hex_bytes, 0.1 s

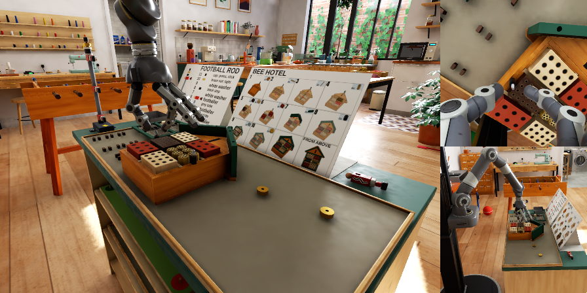R -179 179 630, 5 100 0, 98 -5 -21, 31, tips 0 -28 175, 30 124 157, 0 26 178, -30 124 157. Camera 309, 0 36 93, 100 0 0

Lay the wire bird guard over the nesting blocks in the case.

8D97A37C0802835804C4E800800800800800800800800800800800800
